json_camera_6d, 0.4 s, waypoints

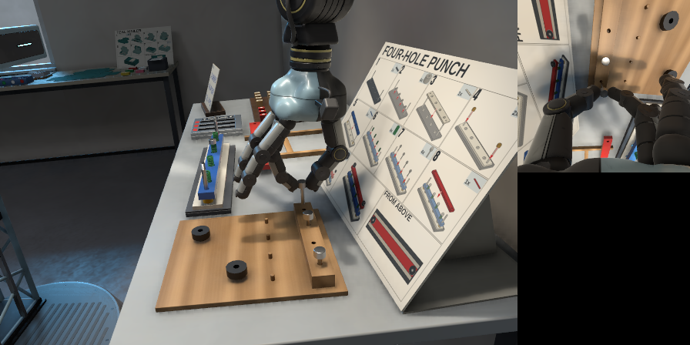R 72 9 645, -2 92 39, -99 4 -13, 11, tips 0 -18 176, 30 101 174, 0 17 178, -30 100 174. Base. Camera 360, -8 -91 -40
{"arm": {"position": [0.072, 0.009, 0.645], "rotation": [0.138, 0.389, -0.911, -0.990, 0.038, -0.134], "gripper": 0.011, "thumb": [0.000, -0.018, 0.176], "index": [0.030, 0.101, 0.174], "middle": [0.000, 0.017, 0.178], "ring": [-0.030, 0.100, 0.174]}, "base": [0.000, 0.000, 0.000]}

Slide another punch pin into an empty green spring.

{"arm": {"position": [0.069, -0.013, 0.636], "rotation": [0.138, 0.389, -0.911, -0.990, 0.037, -0.134], "gripper": 0.000, "thumb": [0.000, -0.012, 0.174], "index": [0.030, 0.101, 0.174], "middle": [0.000, 0.009, 0.175], "ring": [-0.030, 0.100, 0.174]}, "base": [0.000, 0.000, 0.000]}
